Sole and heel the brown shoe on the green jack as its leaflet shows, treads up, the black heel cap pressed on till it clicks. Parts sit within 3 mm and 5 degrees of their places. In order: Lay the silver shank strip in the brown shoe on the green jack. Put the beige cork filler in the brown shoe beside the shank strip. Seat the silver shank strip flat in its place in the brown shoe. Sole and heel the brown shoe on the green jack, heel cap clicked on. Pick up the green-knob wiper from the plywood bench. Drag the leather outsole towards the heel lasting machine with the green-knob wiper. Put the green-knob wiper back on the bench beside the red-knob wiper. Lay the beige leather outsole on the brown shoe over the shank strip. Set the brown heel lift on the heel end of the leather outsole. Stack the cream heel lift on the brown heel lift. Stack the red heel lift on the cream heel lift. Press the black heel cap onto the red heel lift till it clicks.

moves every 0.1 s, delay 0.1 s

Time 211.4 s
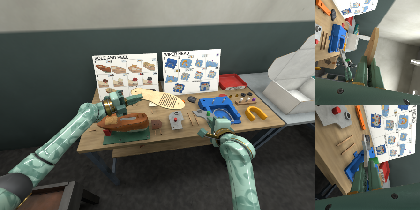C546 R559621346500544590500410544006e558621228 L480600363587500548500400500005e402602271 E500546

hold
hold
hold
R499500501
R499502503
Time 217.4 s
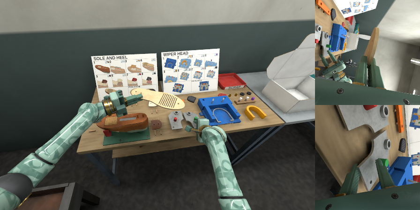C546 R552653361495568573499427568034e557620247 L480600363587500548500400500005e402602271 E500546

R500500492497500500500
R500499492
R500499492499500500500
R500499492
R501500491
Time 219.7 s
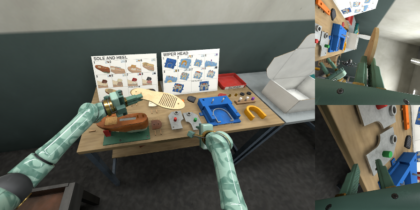C546 R553651350495571570499430571033e555621239 L480600363587500548500400500005e402602271 E500546

R501478496501500499500e499500499
R504474496502500497510e500500499
R512474502504501493500e503500501
R520476509507502489511
R525477513509502487500
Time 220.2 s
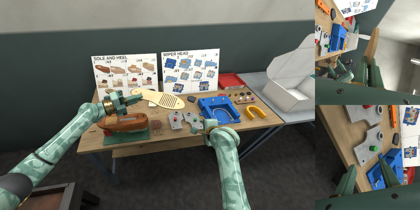C546 R557638350501568574494426568057e555621239 L480600363587500548500400500005e402602271 E500546

R526476514510502485503
R524475514511502484500
R522473512511501484500
R519472511511500485500
R518471511511500485500e517499503
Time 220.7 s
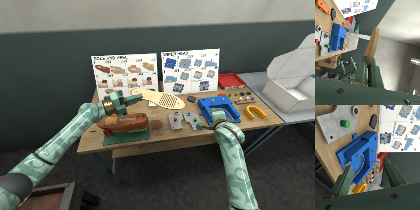C546 R569626357519551584476420554060e561621241 L480600363587500548500400500005e402602271 E500546

R516470510511500485500e517499504
R513469509511499485500e515498503
R510469508510498485500e514498503
R509469507510498484500e514498503
R506470506510498485500e514498503
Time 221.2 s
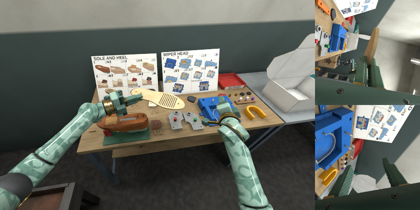C546 R578608363529524593449422536060e570620244 L480600363587500548500400500005e402602271 E500546

R504469505510498485500e514497503
R502468504510497484500
R500470504510496485500
R498471503510496485500
R497473502509497484500
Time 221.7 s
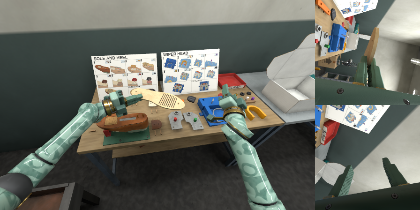C546 R579591365527497596426435519060e577618245 L480600363587500548500400500005e402602271 E500546

R494474501508496484500e515495503
R492475500508496484500e517494503
R491476500508496484500e515495503
R490478500507495484500e514495504
R488480499507495484500e513495503
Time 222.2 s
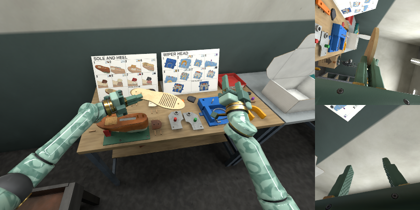C546 R575577366516476596409459505060e585616247 L480600363587500548500400500005e402602271 E500546

R487482498507495484500e513494503
R486484498506495483500e513493503
R486486498505495483500
R485488498505495483500
R485490498505495483500
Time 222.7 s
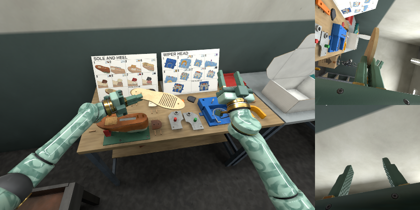C546 R568569365497463593401491493060e593612249 L480600363587500548500400500005e402602271 E500546

R485493498505495483500
R485495498504495482500
R485497498503496482500
R486499498503496483500e514490504
R487503499503496483500e512491503
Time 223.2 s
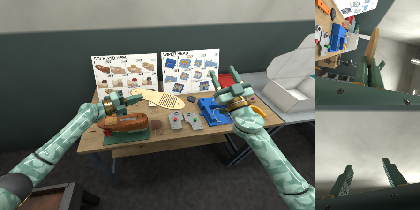C546 R559566364476460589404525486060e599608251 L480600363587500548500400500005e402602271 E500546

R488506499502496482500e512491504
R489507500502496482500e513491504
R491509501501497482500e513490505
R493512502501497482500e513488505
R494514503501497482500
